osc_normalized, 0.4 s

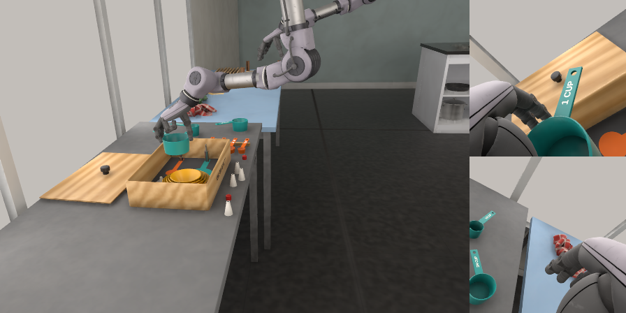R 311 -368 340, 0 0 -100, 100 0 0, 96, tips 15 -12 123, 26 105 124, 5 106 125, -16 106 122, -40 102 103. L 365 312 166, 0 0 -100, -90 -44 0, 85, tips 15 3 124, 25 -97 125, 5 -96 125, -12 -42 57, -28 -40 51. Base. Camera -389 1227 573, 46 -80 -38, -87 -48 -4

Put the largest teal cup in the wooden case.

[0.000, 0.000, 0.000, 0.000, 0.000, 0.000, -1.00, 0.000, 0.000, 0.000, 0.000, 0.000, 0.000, 0.000, 0.000, 0.000, 0.000, 0.000, 0.000, 0.000, 0.000, 0.000, -0.063, -0.119, -0.055, -0.004, -0.005, -0.415, -0.45, 0.000, 0.000, 0.000, 0.000, 0.000, 0.000, 0.000, 0.000, 0.000, 0.000, 0.000, 0.000, 0.000, 0.000, 0.000, 0.000, 0.000, 0.000]
